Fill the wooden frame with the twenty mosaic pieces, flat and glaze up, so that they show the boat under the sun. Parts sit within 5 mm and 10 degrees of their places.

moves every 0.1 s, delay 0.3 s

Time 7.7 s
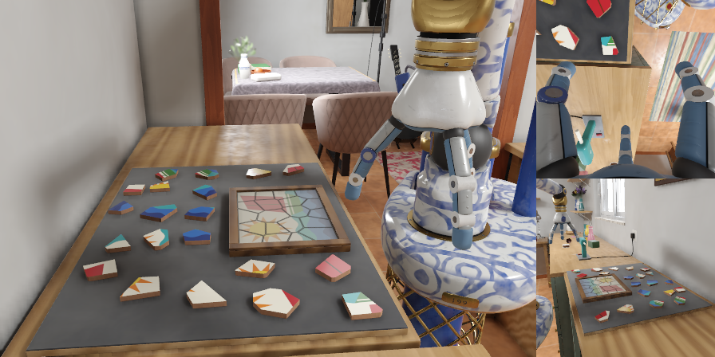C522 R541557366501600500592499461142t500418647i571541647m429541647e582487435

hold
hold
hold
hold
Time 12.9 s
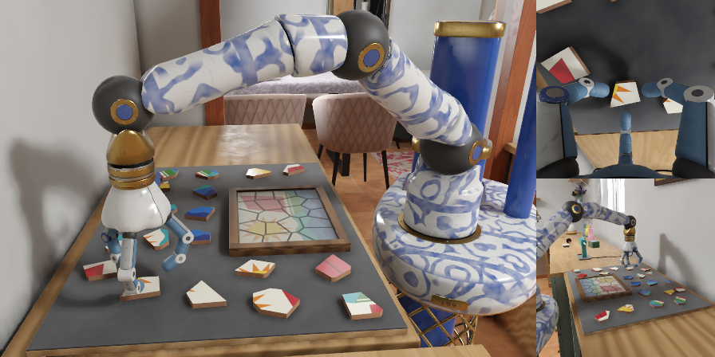C522 R455597390500600501586500449050t500467634i529516634m471516634e530519415

R500505500
R500505500
R500504500
R500503500
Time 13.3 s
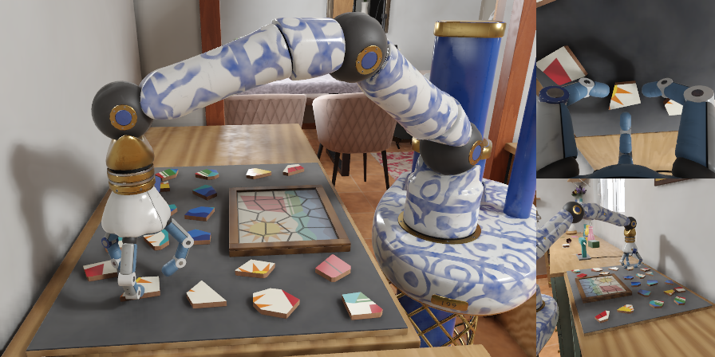C522 R455599389501600500586499449050t500467634i529516634m471516634e530520415

R500503500
hold
R500501500
R500501500
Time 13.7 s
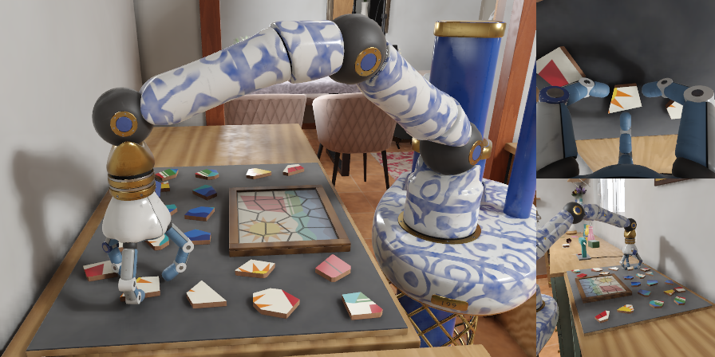C522 R455600389501600500586499449050t500467634i529516634m471516634e529521415

hold
R500501500
R500501500
R500502500
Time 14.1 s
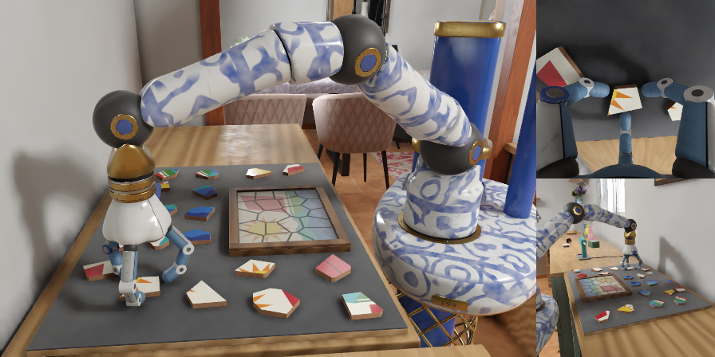C522 R455601389501600500586499449050t500467634i529516634m471516634e529521415

hold
R500501501
R500500500
hold
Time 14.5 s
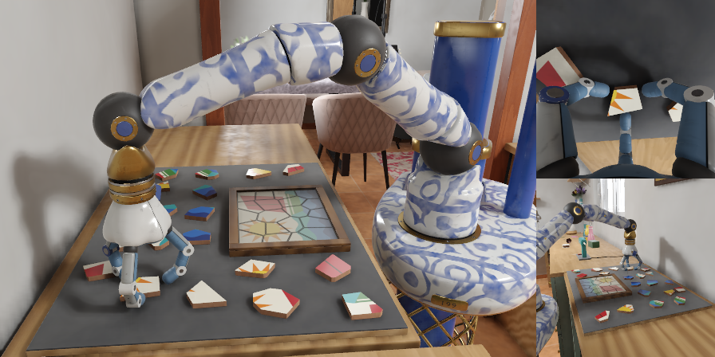C522 R455602389501600500586499449050t500467634i529516634m471516634e529521414

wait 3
Rt500499500
R500499500t500504499i496498499m504498499
R500497500
R500496500i496498499m504498499
Rt500502499i497498499m503498499
Ri495497499m505497499
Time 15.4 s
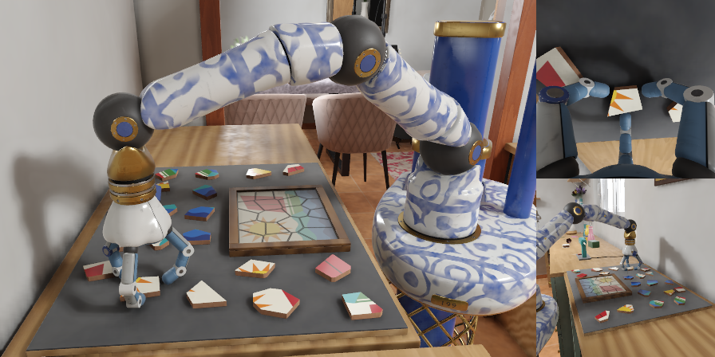C522 R455602389501600500586499449047t500469634i528516634m472516634e529521415

hold
Rt500496501i495498500m505497500
Rt500501500i499500500m501500500
Rt500504499i497499498m503499498
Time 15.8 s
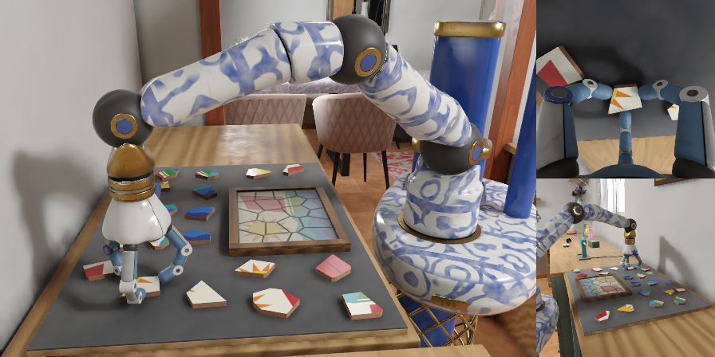C522 R455601389501600500586499449038t500471632i523513633m477513633e529521415

Rt500507498i495497497m505497497
Ri496497497m504497497
Rt500505498i495496497m505496497
R500498500t500506497m506496496
R500493500i494495496m507496496
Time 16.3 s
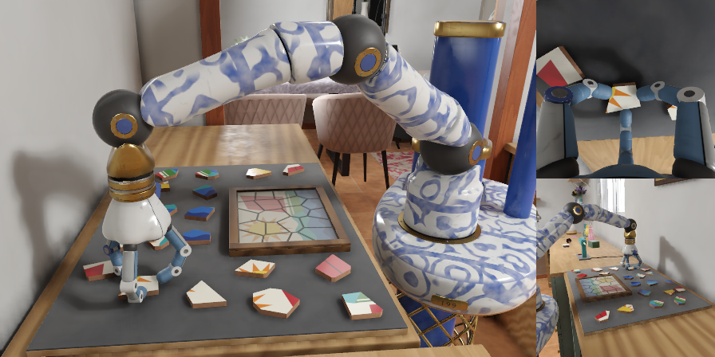C522 R455601389501600500586499449036t500472633i521513632m479513632e529521415

R501488501500501500500
R503483503500504500500
R507482507500510500500
R516486514500522500500
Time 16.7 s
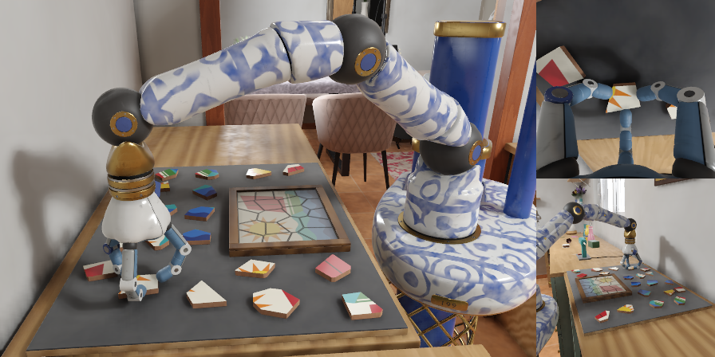C522 R455600389501600500586499449036t500472633i521513632m479512632e529520415

R526492522500535500500
R534496529501545499500
R538499533501550499500
R539499534501553499500e535474506
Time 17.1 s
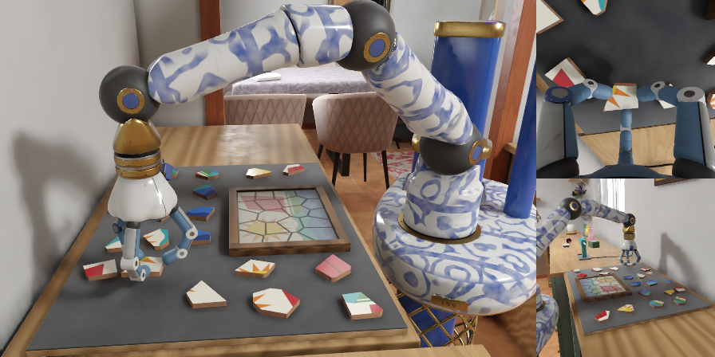C522 R460593393501600499571499430035t500472633i521513632m479512632e537511417

R539499535501553499500e534477507
R538500534501553499500e532480509
R535502532501549500500e529483510
R530503526501540500500
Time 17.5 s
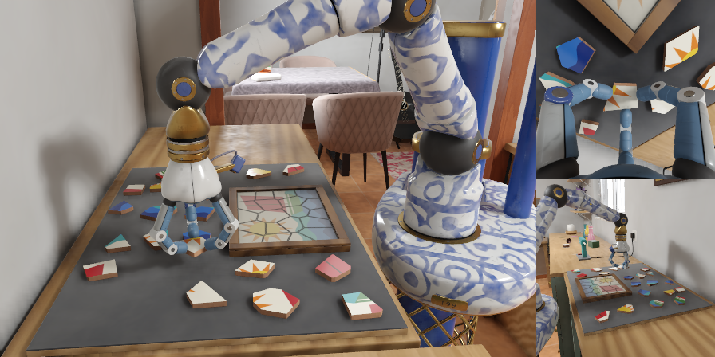C522 R475593407501600499505499400035t500472633i521513632m479512632e552499421

R522504519501529499500
R512503511501517499500
R506502505501508499500
hold
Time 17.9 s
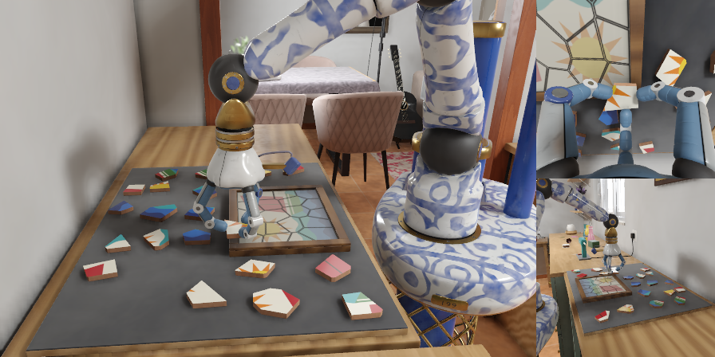C522 R490594419500600499443499418035t500472633i521513632m479512632e562493425

hold
hold
hold
hold
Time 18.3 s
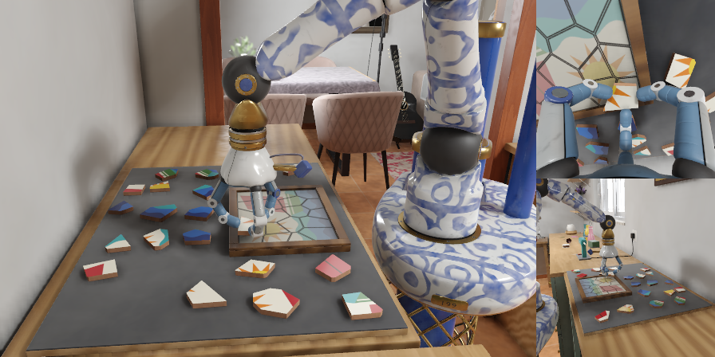C522 R492595421501600500434500425035t500472633i521513632m479512632e563493425

R500500499500499500500
R500500498500495500500
R500501497500492499500t500507496m506497497
R500501497500491499500
R500502497500493499500
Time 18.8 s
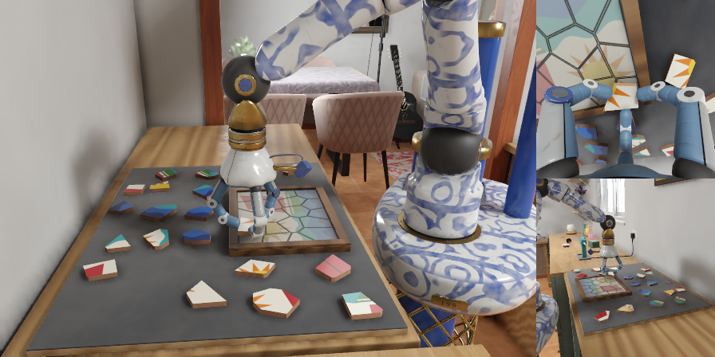C522 R492595421501600500437501423035t500472633i521513632m479512632e562493425

R501503498500496500500
R500505500500498500500
R500506500
R500505500
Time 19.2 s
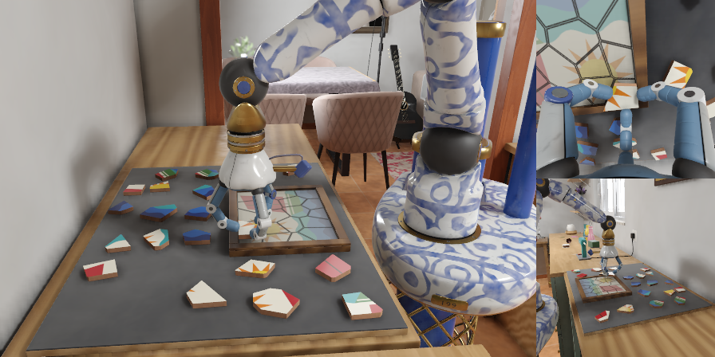C522 R492595420502600500444501417035t500472633i521513632m479513632e562493425

R500503500
hold
hold
hold
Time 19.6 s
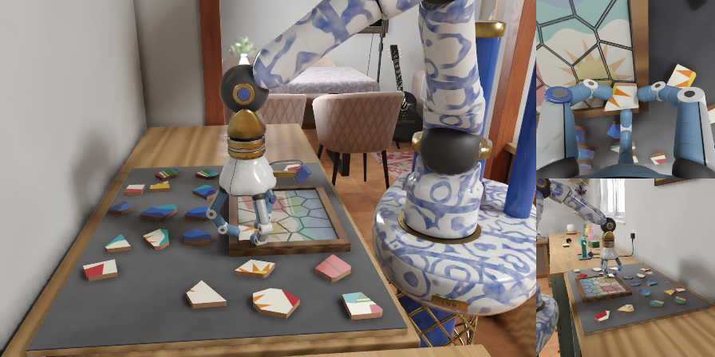C522 R492598420502600500445501416035t500472632i521513632m479513632e561494424

Rt500503498i497497498m503498498
Rt500500501i499500500m501500500
Rt500499500i501501500m499501500
Rt500498500i502501500m498501500
Rt500497499i503501500m497501500
Rt500494502i507503502m492504502
Rt500493505i509504505m491505505
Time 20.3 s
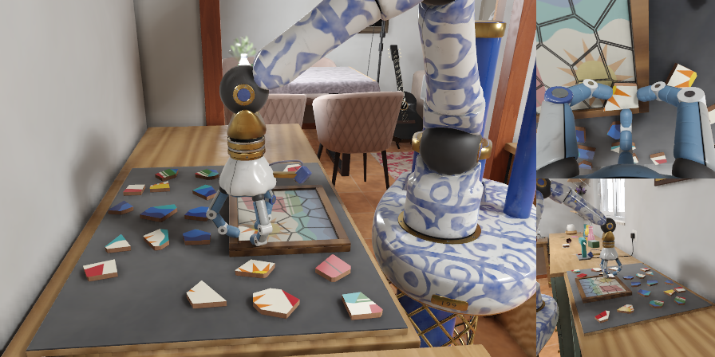C522 R492598420502600500445501416036t500472633i521514632m479513632e561494424

hold
Rt500498503m496502503
Rm496502502
Ri504501502m496502502
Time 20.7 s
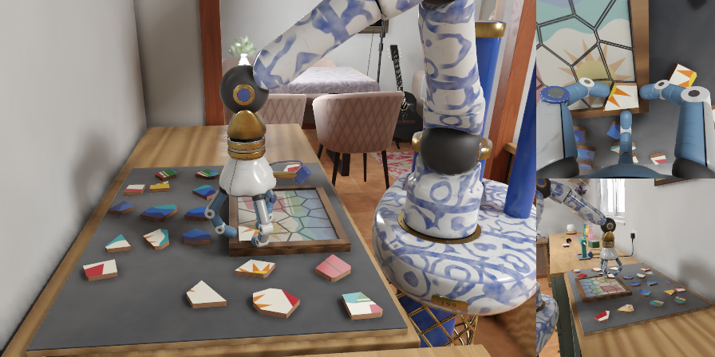C522 R492598420502600500445501416048t500466635i527516634m473516634e561494424

Ri504502502m495502503
R500501500
R500500500i504502502m495502503
R500498500i504502502
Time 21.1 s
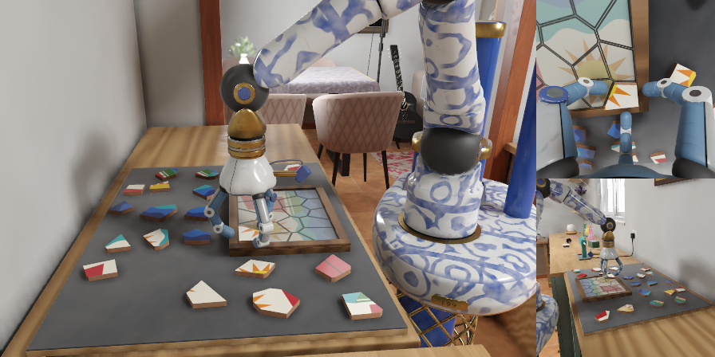C522 R492597420502600500445501416053t500464638i529517636m471517636e561494424

R500496500m495502502
R500492498i501500500
R501489496500498500500i498499499m501499499
R504489487500495500500m503499499
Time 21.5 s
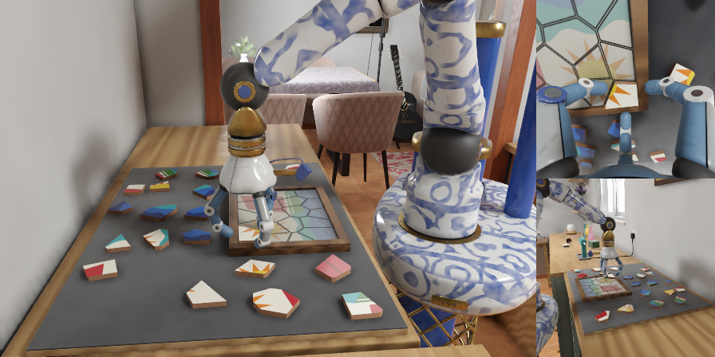C522 R492596420502600500445501416059t500464638i533519639m467519639e561494425

R507493474500490500500
R510497460500486500500m502499499
R513499450500482500500
R514501446499480500500
